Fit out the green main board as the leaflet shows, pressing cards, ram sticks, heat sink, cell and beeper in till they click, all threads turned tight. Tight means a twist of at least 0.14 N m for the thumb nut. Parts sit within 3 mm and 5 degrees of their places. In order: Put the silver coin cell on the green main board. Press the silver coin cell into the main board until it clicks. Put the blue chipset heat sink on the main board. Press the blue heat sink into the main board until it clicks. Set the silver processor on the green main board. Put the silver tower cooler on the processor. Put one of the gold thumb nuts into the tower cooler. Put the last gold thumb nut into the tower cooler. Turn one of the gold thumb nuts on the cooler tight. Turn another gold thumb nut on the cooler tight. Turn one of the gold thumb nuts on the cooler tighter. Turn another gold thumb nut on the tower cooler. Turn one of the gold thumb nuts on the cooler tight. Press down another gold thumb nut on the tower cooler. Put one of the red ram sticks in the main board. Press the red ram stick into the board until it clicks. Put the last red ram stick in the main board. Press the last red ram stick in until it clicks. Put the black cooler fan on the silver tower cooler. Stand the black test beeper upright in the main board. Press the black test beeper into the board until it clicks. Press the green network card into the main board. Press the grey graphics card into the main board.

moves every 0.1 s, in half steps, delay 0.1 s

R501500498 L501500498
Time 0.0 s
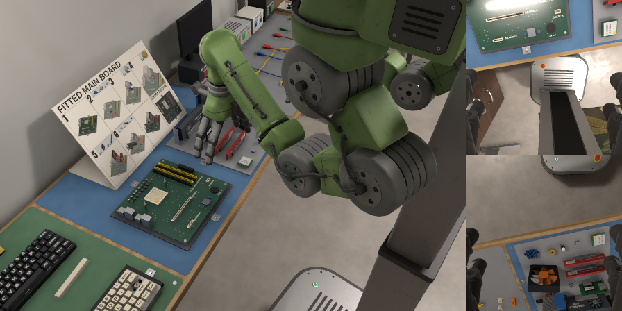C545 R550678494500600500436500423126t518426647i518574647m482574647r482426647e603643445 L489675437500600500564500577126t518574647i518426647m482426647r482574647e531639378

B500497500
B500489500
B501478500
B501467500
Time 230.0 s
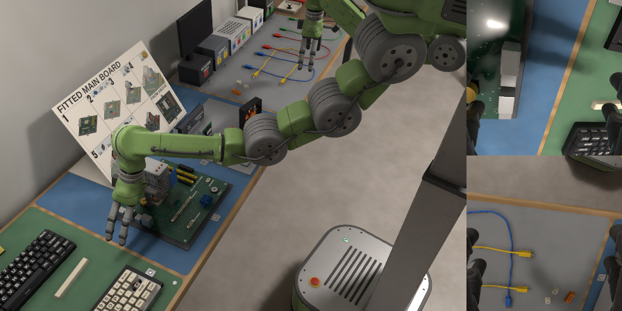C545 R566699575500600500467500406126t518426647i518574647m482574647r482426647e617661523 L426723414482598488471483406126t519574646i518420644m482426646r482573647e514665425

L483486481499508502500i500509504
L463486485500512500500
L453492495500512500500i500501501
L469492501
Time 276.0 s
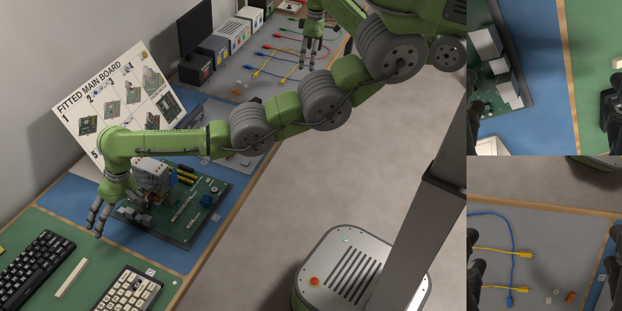C545 R566699575500600500466500406126t518426647i518574647m482574647r482426647e617661523 L417722417479598495436483425113t519574646i518445652m482426646r482573647e507659424

L519492469501466503500i500481496
L504486473501464503500i500474494
L491486482499466502500i500478494
L488492492500478500500
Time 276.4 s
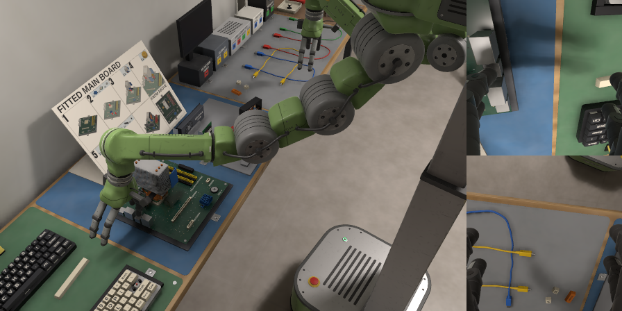C545 R566698574500600500466500406126t518426647i518574647m482574647r482426647e617661523 L418721411480597490458483411126t519574646i518431649m482426646r482573647e508659423

L496498500500492500500
L501498503
hold
hold
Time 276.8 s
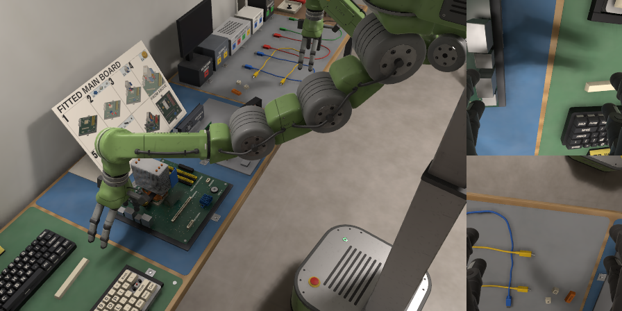C545 R566699575500600500466500406126t518426647i518574647m482574647r482426647e617661523 L417721411481598489462483409126t519574646i518427647m482426646r482573647e507658423

hold
hold
L504498500
hold
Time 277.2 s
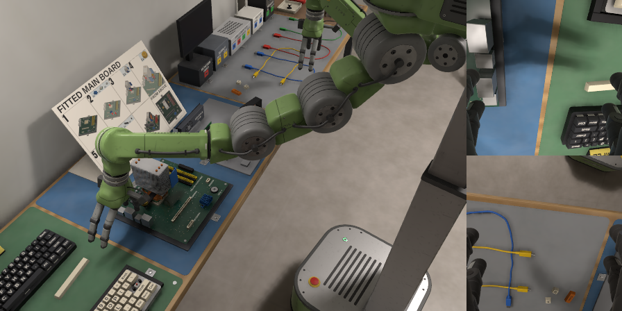C545 R566698575500600500466500406126t518426647i518574647m482574647r482426647e617661523 L417721411480598490462483409126t519574646i518427647m482426646r482573647e507658423

hold
L503496499
hold
L503492499
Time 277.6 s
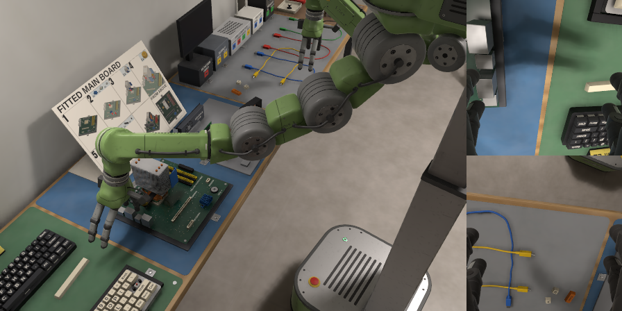C545 R566698575500600500466500406126t518426647i518574647m482574647r482426647e617661523 L418721410481598490462483409126t519574646i518427647m482426646r482573647e507658423

L503484499
L504466502
L506444505
L511422514501504498500
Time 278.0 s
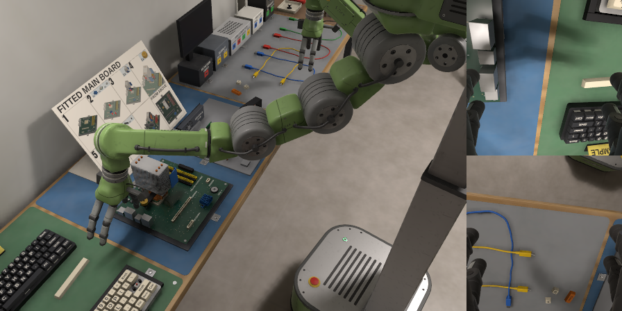C545 R566698575500600500466500406126t518426647i518574647m482574647r482426647e617661523 L418712411480597490461483409126t519574646i518427647m482426646r482573647e507657423

L516410521503506495500
L522404533503506495500
L529406545503508495500
L537414557502508492500
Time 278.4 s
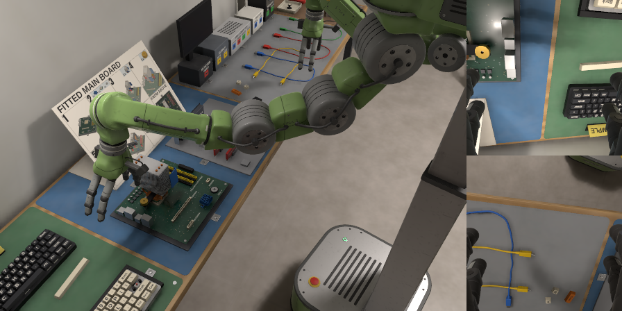C545 R566698575500600500466500406126t518426647i518574647m482574647r482426647e617661523 L422695417482598492457485411126t519574646i518427647m482426646r482573647e508654425

L542424569502508492500
L548436576503510493500
L552448582504510491500
L556462587503508490500
